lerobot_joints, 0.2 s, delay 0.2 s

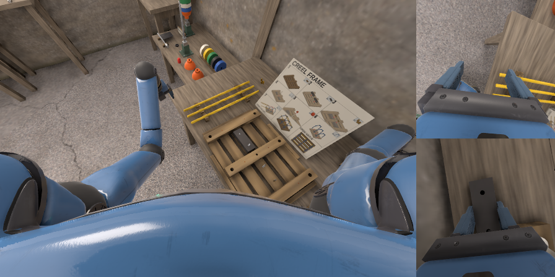R joints 62 52 31 -30 -84 -88, 280 -816 23, -43 -24 -87, -50 87 1, 50. L joints 2 30 98 0 -114 -146, 618 236 133, 23 1 -97, 57 -81 13, 94. Torso joints 579. Base. Head 0 63. Camera 94 -1 724, 45 0 -89, 0 -100 0
{"right_j1.pos": 61.5, "right_j2.pos": 52.3, "right_j3.pos": 31.5, "right_j4.pos": -30.0, "right_j5.pos": -84.2, "right_j6.pos": -88.2, "right_grip.pos": 53, "left_j1.pos": 2.3, "left_j2.pos": 29.7, "left_j3.pos": 97.9, "left_j4.pos": 0.3, "left_j5.pos": -114.0, "left_j6.pos": -146.3, "left_grip.pos": 100, "t1.pos": 578.8, "forward.pos": 0.0, "left.pos": 0.0, "turn_left.pos": 0.0, "pan.pos": 0.1, "tilt.pos": 63.0}

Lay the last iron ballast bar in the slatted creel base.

{"right_j1.pos": 61.4, "right_j2.pos": 49.6, "right_j3.pos": 46.2, "right_j4.pos": -33.8, "right_j5.pos": -93.2, "right_j6.pos": -83.2, "right_grip.pos": 42, "left_j1.pos": 2.4, "left_j2.pos": 29.6, "left_j3.pos": 97.9, "left_j4.pos": 0.3, "left_j5.pos": -114.0, "left_j6.pos": -146.3, "left_grip.pos": 100, "t1.pos": 579.4, "forward.pos": 0.1, "left.pos": -0.3, "turn_left.pos": 0.0, "pan.pos": 0.0, "tilt.pos": 63.0}
